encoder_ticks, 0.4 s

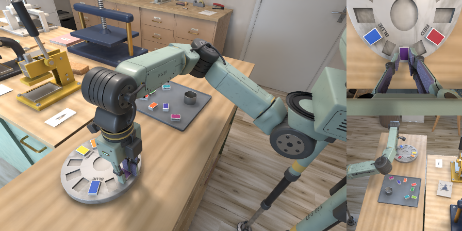R joints 12 111 -79 98 -67 98 91, 594 320 40, 0 0 -100, -2 -100 0, 22. Torso joints 569. Base. Camera 382 518 466, 32 -69 -64, -89 -46 5
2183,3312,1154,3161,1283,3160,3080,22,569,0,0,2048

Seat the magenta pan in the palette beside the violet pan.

2183,3312,1154,3161,1283,3160,3081,37,569,0,0,2048
